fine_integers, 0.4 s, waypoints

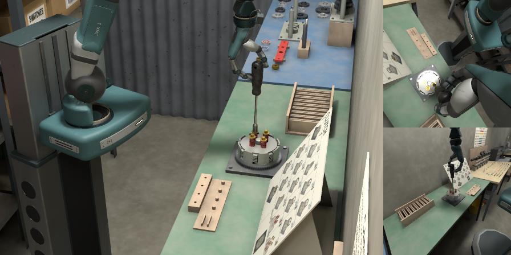R 421 321 298, 49 34 -80, -66 -45 -60, 40, tips 15 19 124, 24 74 125, 6 74 126. Base. Camera 1182 -1097 1041, -50 71 -50, 83 56 -2
42064,32121,29834,-22524,11828,-3948,4004,1528,1881,12428,2377,7355,12530,600,7414,12573,0,0,0

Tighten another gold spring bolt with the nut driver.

42098,32239,29829,-20008,16505,-5492,2304,1539,3101,12208,2376,6742,12423,600,6632,12362,1,5,-2
